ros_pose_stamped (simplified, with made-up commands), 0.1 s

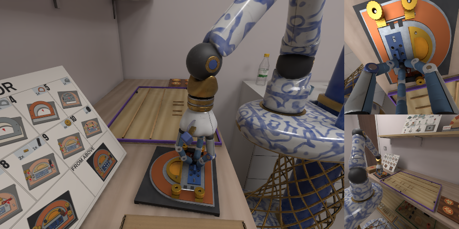R 409 284 40, 1 0 -100, 65 -76 0, 17, tips 0 -17 147, 14 8 146, -14 8 147. Base. Camera 451 669 348, 5 -90 -42, -100 -6 1
pose: {position: {x: 0.4093, y: 0.2837, z: 0.0399}, orientation: {x: 0.938, y: 0.346, z: 0.004, w: 0.000}}
gripper: {position: 0.0171}
thumb: {thumb_x: 0.0000, thumb_y: -0.0169, thumb_z: 0.1465}
index: {index_x: 0.0141, index_y: 0.0081, index_z: 0.1464}
middle: {middle_x: -0.0143, middle_y: 0.0084, middle_z: 0.1468}
base: {forward: 0.0000, left: 0.0000, turn_left: 0.000}

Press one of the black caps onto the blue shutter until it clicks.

pose: {position: {x: 0.4094, y: 0.2839, z: 0.0457}, orientation: {x: 0.938, y: 0.346, z: 0.004, w: 0.000}}
gripper: {position: 0.0112}
thumb: {thumb_x: 0.0000, thumb_y: -0.0119, thumb_z: 0.1465}
index: {index_x: 0.0101, index_y: 0.0061, index_z: 0.1464}
middle: {middle_x: -0.0093, middle_y: 0.0054, middle_z: 0.1469}
base: {forward: 0.0000, left: 0.0001, turn_left: 0.000}
